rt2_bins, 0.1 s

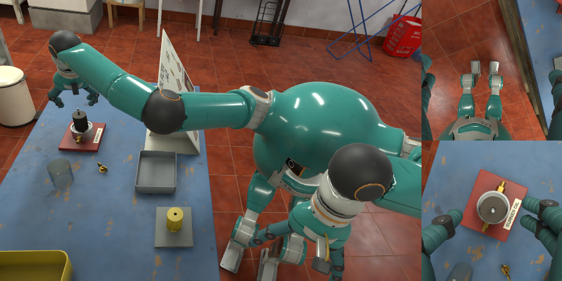R 239 -738 936, -25 -28 -93, -75 67 0, 66, tips 0 -42 145, 12 41 147, -12 41 146. L 505 -51 1009, 0 0 -100, 0 -100 0, 126, tips 0 75 145, 12 -74 147, -12 -74 147. Base. Camera 799 -184 1479, -73 -15 -67, -33 93 15

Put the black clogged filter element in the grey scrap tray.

0 128 128 128 128 128 128 122 128 128 128 128 128 128 128 128 128 128 128 128 128 128 128 0 128 128 128 128 128 128 128 128 128 128 128 128
